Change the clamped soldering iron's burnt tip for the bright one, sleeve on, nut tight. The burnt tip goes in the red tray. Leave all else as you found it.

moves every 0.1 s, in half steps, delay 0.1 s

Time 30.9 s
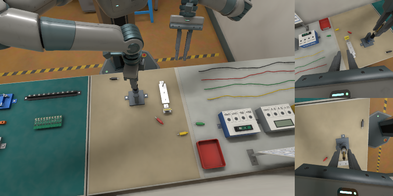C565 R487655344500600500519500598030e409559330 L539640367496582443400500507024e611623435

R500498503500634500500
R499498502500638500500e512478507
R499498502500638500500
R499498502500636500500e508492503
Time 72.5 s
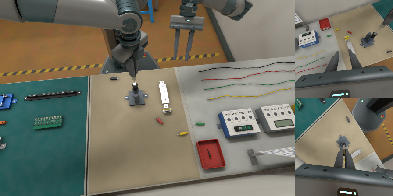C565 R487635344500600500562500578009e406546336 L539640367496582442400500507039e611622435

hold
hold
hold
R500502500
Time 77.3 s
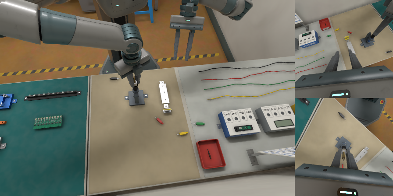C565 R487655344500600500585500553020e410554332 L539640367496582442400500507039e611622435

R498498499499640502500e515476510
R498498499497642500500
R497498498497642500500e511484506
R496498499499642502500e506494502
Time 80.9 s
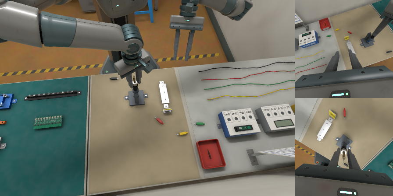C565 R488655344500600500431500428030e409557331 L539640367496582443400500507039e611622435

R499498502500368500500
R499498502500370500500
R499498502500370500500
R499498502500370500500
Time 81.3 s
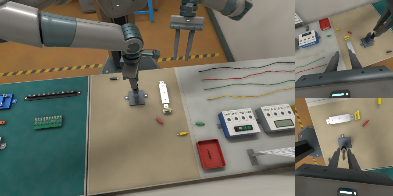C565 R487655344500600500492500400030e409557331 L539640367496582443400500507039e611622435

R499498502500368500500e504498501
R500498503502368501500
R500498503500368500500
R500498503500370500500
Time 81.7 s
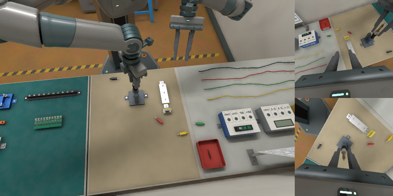C565 R487655344500600500564500423030e409557331 L539640367496582443400500507039e611622435

R499498502500370500500e503500500
R499498502500370500500
R499498502500370500500
R499498502499370502500
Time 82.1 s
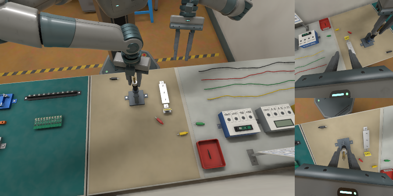C565 R487655344500600500600500490030e409557331 L539640367496582443400500507039e611622435

R499498502499368502500e507496501
R500498503500368500500
R500498503500368500500
R499498502502370501500
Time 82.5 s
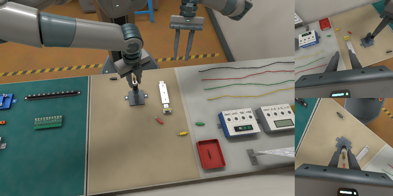C565 R488655344500600500578500563030e409557331 L539640367496582443400500507039e611622435

R499498502500376500500e498520493
R499498502500412500500
hold
hold
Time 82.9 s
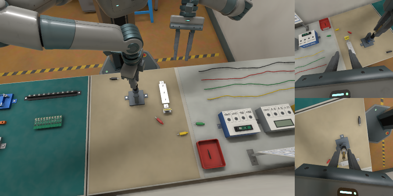C565 R487655344500600500524500597030e408559330 L539640367496582443400500507039e611622435

hold
hold
hold
R499498502500536500470
R500498503500574500500e510492503
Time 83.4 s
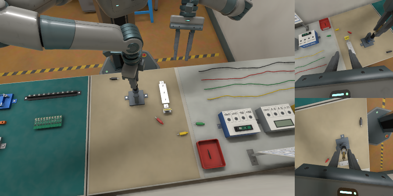C565 R487655344500600500522500598028e408559330 L539640367496582443400500507039e611622435

R500498500499610502500
R500498500499628502500e512486504
R500498500498638499500
R500498500498640499500
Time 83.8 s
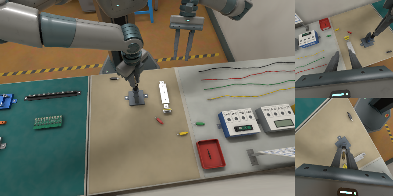C565 R487655344500600500568500573020e409557331 L539640367496582443400500507039e611622435

R500498500497640500500e509476507
R500498500499640502500
R498498499498642499500
R498498499498642499500e514474511
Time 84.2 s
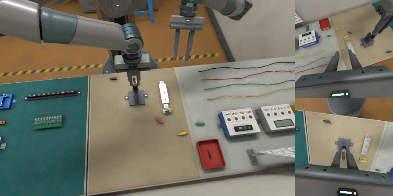C565 R488655344500600500600500499020e411553332 L539640367496582443400500507039e611622435

R498498499499640502500e514478508
R497498500499640502500e509488505
R497498500497640500500e506494502
R497498500497642500500e506502499
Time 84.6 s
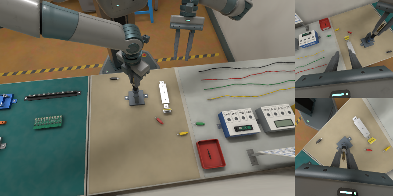C565 R488655344500600500566500425020e412549334 L539640367496582443400500507039e611622435

R497498500499642502500e504500498
R497498500500642500500e503502500
R497498500500640500500e503500500
R496498502499640502500e501502498
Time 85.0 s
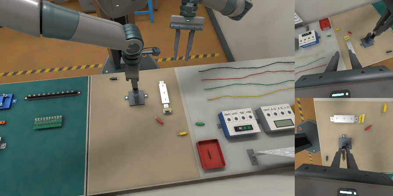C565 R488655344500600500488500401020e413549334 L539640367496582443400500507039e611622435

R496498502499640502500e504502498
R496498502499640502500e504504498
R498498503500640500500e503500500
R498498503499642502500e504502498
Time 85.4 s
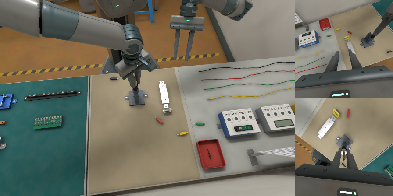C565 R488655344500600500419500442020e413549334 L539640367496582443400500507039e611622435

R498498503499642502500e504502498
R498498503499640502500e504504498
R498498503500640500500e504504498
R498498503500632500500e503500500
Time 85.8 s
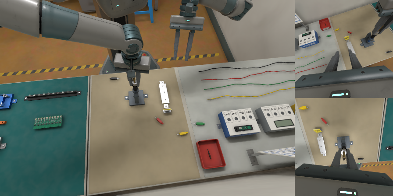C565 R487655344500600500402500521020e412549334 L539640367496582443400500507039e611622435

R499498502500594500500e504502498
R500498503499550502500
hold
hold
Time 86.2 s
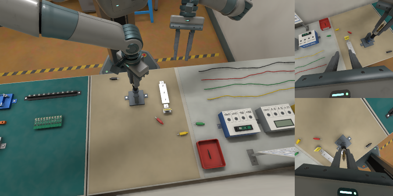C565 R487655344500600500432500573020e413548334 L539640367496582443400500507039e611622435

hold
hold
R500498503500466500510
R500498503500430500500e492522491
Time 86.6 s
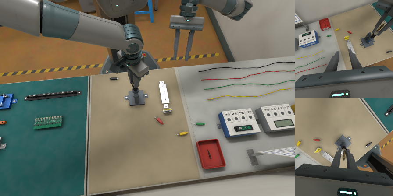C565 R487655344500600500432500574020e413548334 L539640367496582443400500507039e611622435

R499498502500398500500
R499500502500382500500e490532487
R499498502500374500500
R499498502502370501500e493532487
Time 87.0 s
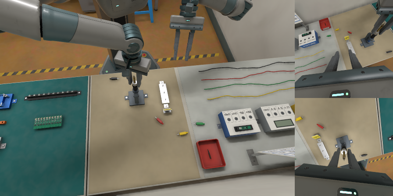C565 R488655344500600499403500524030e412551333 L539640367496582443400500507039e611622435

R499498502502368501500
R499498502500368500500
R499500502500370500500e490526490
R499498502500370500500
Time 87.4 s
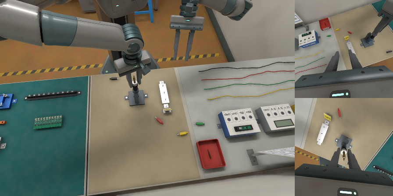C565 R487655344500600500420499440030e410556331 L539640367496582443400500507039e611622435

R499498502500370500500e501504498
R499498502500368500500
R500498503502368501500
R500498503502370501500
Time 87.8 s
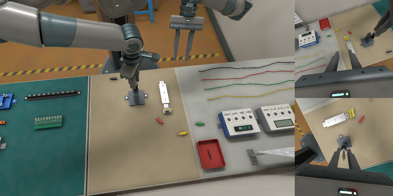C565 R487655344500600500485500401030e409557331 L539640367496582443400500507039e611622435

R500498503502370501500
R499498502500370500500e502498501
R499498502500368500500
R499498502500368500500
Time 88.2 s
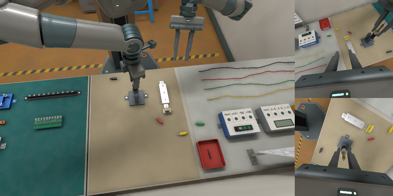C565 R487655344500600500550500413030e409557331 L539640367496582443400500507039e611622435

R500498503500370500500
R499498502502370501500e503498500
R499498502502370501500
R499498502500368500500
